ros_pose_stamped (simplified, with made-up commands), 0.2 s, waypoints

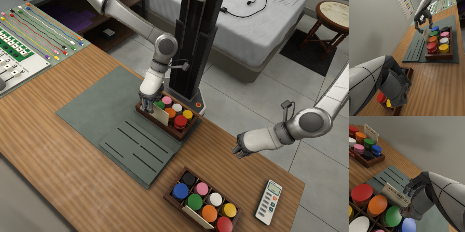R 528 198 148, -4 3 -100, 100 9 -3, 39, tips 14 23 134, 26 79 135, 6 79 135, -11 43 71. L 500 555 181, 0 0 -100, -70 72 0, 0, tips 22 -47 87, 19 -51 134, 6 -47 81, -11 -44 72. Base. Camera 858 465 770, -47 -24 -85, -59 80 10
right_pose: {position: {x: 0.5279, y: 0.1980, z: 0.1476}, orientation: {x: -0.674, y: -0.738, z: 0.002, w: 0.022}}
right_gripper: {position: 0.0394}
right_thumb: {thumb_x: 0.0141, thumb_y: 0.0231, thumb_z: 0.1338}
right_index: {index_x: 0.0257, index_y: 0.0788, index_z: 0.1352}
right_middle: {middle_x: 0.0064, middle_y: 0.0787, middle_z: 0.1348}
right_ring: {ring_x: -0.0107, ring_y: 0.0429, ring_z: 0.0714}
left_pose: {position: {x: 0.5005, y: 0.5554, z: 0.1813}, orientation: {x: 0.375, y: -0.927, z: 0.000, w: 0.001}}
left_gripper: {position: 0.0000}
left_thumb: {thumb_x: 0.0224, thumb_y: -0.0474, thumb_z: 0.0867}
left_index: {index_x: 0.0187, index_y: -0.0506, index_z: 0.1342}
left_middle: {middle_x: 0.0065, middle_y: -0.0471, middle_z: 0.0807}
left_ring: {ring_x: -0.0106, ring_y: -0.0438, ring_z: 0.0718}
base: {forward: 0.0000, left: 0.0000, turn_left: 0.000}

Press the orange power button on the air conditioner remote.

right_pose: {position: {x: 0.5275, y: 0.1981, z: 0.1538}, orientation: {x: -0.674, y: -0.738, z: 0.002, w: 0.022}}
right_gripper: {position: 0.0396}
right_thumb: {thumb_x: 0.0141, thumb_y: 0.0229, thumb_z: 0.1337}
right_index: {index_x: 0.0256, index_y: 0.0790, index_z: 0.1353}
right_middle: {middle_x: 0.0064, middle_y: 0.0786, middle_z: 0.1349}
right_ring: {ring_x: -0.0106, ring_y: 0.0429, ring_z: 0.0715}
left_pose: {position: {x: 0.5007, y: 0.5651, z: 0.1757}, orientation: {x: 0.413, y: -0.911, z: 0.007, w: -0.005}}
left_thumb: {thumb_x: 0.0227, thumb_y: -0.0474, thumb_z: 0.0868}
left_index: {index_x: 0.0187, index_y: -0.0513, index_z: 0.1343}
left_middle: {middle_x: 0.0065, middle_y: -0.0471, middle_z: 0.0806}
left_ring: {ring_x: -0.0106, ring_y: -0.0438, ring_z: 0.0717}
